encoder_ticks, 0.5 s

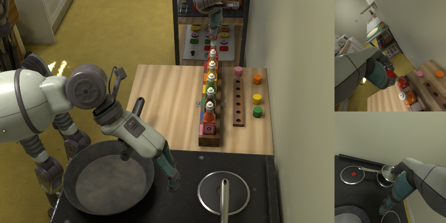R joints 100 49 -84 94 -116 71 -132, 805 -245 325, 0 0 -100, 100 0 0, 119, tips 21 -14 152, 30 130 154, 6 130 155. L joints 112 61 -112 105 78 -111 156, 590 460 213, 0 0 -100, 41 -91 0, 22, tips 22 -36 153, 34 -78 155, 9 -80 154. Torso joints 555. Base. Camera 1191 -673 1084, -42 56 -71, 83 55 -5
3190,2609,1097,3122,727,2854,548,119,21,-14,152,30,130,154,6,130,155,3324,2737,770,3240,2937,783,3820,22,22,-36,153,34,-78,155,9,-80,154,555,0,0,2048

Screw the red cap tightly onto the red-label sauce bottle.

3190,2609,1097,3123,727,2854,549,119,21,-14,152,30,130,154,6,130,155,3313,2735,768,3239,2926,792,3826,8,23,-51,149,33,-69,152,9,-74,152,555,0,0,2048
